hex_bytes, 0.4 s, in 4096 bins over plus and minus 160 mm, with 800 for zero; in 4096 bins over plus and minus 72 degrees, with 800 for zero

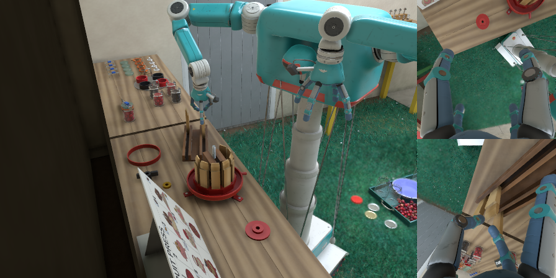R -54 692 1348, -1 96 29, -100 0 -3, 14, tips 0 -14 123, 96 0 109, 0 13 123, -96 0 108. L 281 419 805, 0 100 -1, -71 0 71, 126, tips 0 73 123, 73 0 123, 0 -73 123, -73 0 123. Base. Camera 1664, -2 53 85, 100 3 0

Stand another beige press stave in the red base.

8687FF91B8057FF80DDD7800800800800800800800800800800800800800800800800800800000800800800800800800800800800800800800800800800
